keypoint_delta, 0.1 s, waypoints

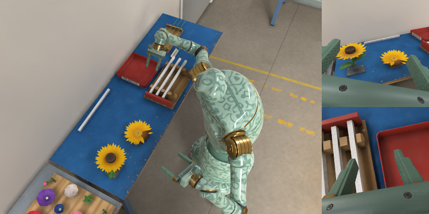R -115 1491 1288, -33 76 -56, -88 -3 48, 60. L 2 1307 552, -74 7 67, 65 31 69, 110. Base. Camera 1621, -3 84 55, 100 4 0

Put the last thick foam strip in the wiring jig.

R421494482483502504487493510 L500500500 B500500500
